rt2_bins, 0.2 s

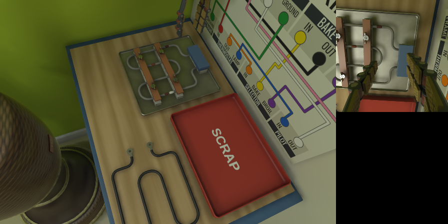R 730 182 176, -1 -2 -100, 98 19 -1, 58. Camera 473 -305 651, 19 41 -89, 95 -30 7

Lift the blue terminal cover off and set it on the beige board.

0 131 133 110 128 128 115 142
